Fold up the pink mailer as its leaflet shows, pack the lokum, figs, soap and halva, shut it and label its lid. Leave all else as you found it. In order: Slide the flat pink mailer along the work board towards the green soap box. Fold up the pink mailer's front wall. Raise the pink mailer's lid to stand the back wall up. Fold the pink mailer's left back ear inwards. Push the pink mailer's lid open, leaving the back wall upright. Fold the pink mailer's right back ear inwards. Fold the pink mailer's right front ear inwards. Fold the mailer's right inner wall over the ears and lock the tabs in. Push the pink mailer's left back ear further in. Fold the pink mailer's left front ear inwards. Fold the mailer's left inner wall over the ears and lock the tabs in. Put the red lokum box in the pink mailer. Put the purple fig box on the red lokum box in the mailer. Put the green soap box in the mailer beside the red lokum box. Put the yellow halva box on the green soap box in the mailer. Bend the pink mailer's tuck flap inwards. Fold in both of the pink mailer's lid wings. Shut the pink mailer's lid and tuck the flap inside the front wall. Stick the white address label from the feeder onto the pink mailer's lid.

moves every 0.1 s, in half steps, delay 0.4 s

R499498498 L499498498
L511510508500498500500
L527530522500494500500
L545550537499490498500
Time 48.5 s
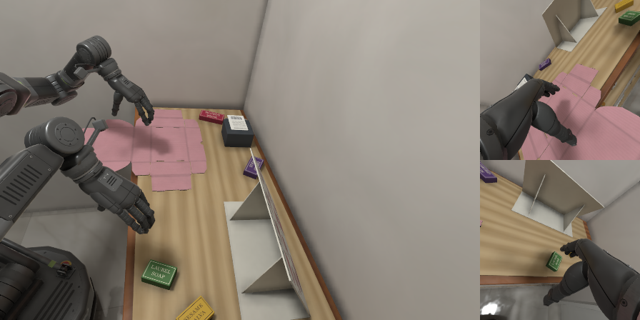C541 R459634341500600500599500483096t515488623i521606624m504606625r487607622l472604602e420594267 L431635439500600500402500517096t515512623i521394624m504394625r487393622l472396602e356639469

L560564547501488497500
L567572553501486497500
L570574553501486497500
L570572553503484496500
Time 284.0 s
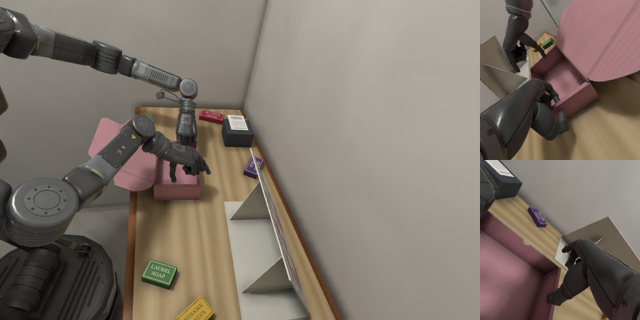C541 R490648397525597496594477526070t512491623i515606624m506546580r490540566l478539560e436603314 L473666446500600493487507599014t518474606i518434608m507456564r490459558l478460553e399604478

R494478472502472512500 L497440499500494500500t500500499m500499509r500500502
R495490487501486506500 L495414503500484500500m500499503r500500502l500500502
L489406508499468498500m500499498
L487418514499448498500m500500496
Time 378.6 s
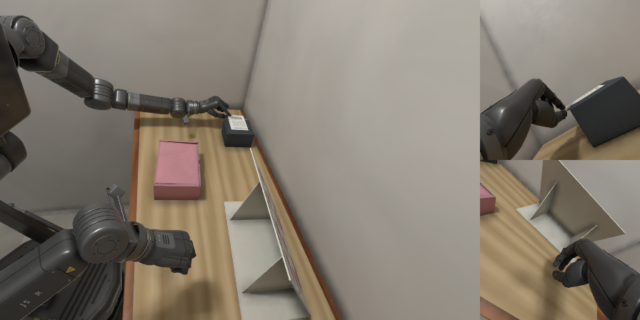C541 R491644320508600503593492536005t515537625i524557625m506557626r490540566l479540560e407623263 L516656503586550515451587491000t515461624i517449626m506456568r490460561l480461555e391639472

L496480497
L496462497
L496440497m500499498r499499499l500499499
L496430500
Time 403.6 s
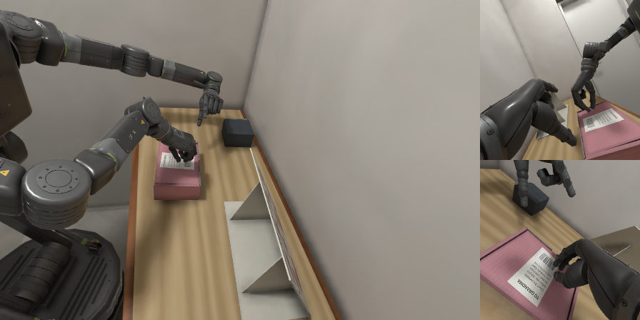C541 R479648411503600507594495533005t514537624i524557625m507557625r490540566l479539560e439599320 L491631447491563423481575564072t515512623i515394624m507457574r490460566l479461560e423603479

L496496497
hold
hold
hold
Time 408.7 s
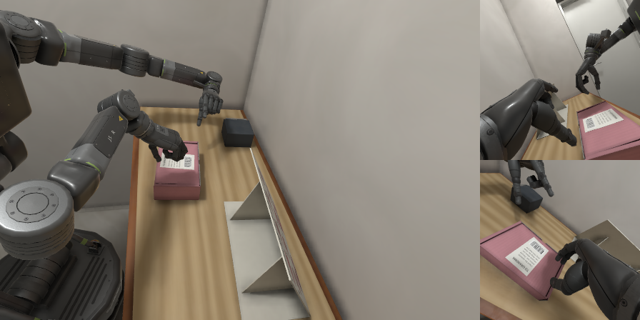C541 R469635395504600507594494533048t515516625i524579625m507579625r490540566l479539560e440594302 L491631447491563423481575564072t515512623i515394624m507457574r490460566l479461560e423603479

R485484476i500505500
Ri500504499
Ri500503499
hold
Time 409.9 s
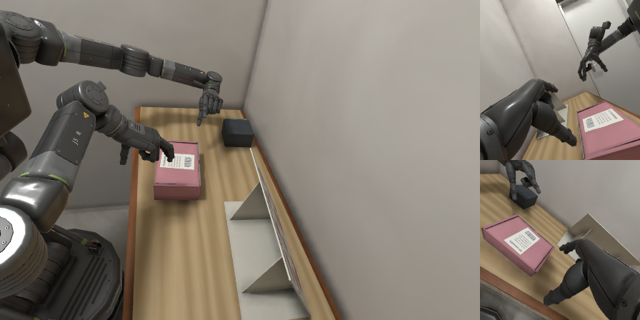C541 R460626381503600507594495533096t515488623i524606624m507607625r490540566l479539560e439591290 L491631447491563423481575564072t515512623i515394624m507457574r490460566l479461560e423603479

hold
hold
hold
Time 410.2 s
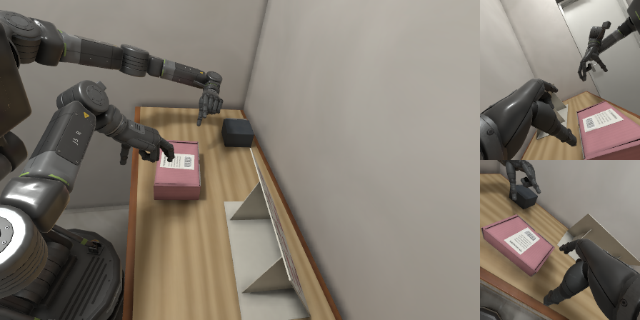C541 R460626381503600507594495533096t515488623i524606624m507607625r490540566l479539560e439591290 L491631447491563423481575564072t515512623i515394624m507457574r490460566l479461560e423603479

hold
hold
hold
hold
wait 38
done
